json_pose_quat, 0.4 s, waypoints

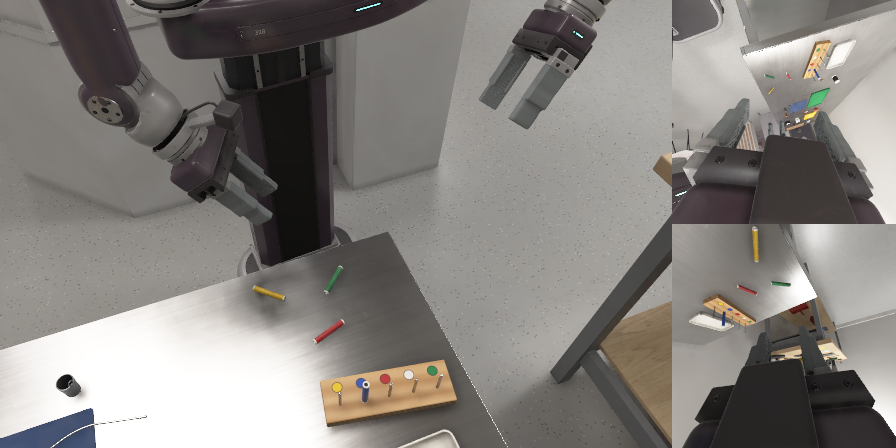R 331 -172 192, 30 55 -78, -89 46 -2, 42. L 383 163 278, 18 -62 -76, 87 -26 42, 94. Camera 797 -262 712, -58 25 -78, 40 91 -1
{"right": {"position": [0.331, -0.172, 0.192], "rotation": [0.288, -0.493, 0.804, 0.166], "gripper": 0.042}, "left": {"position": [0.383, 0.163, 0.278], "rotation": [0.332, 0.788, 0.509, -0.100], "gripper": 0.094}}

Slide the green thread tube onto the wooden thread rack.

{"right": {"position": [0.358, -0.128, 0.123], "rotation": [0.236, -0.665, 0.674, 0.218]}, "left": {"position": [0.384, 0.163, 0.278], "rotation": [0.332, 0.788, 0.508, -0.100]}}
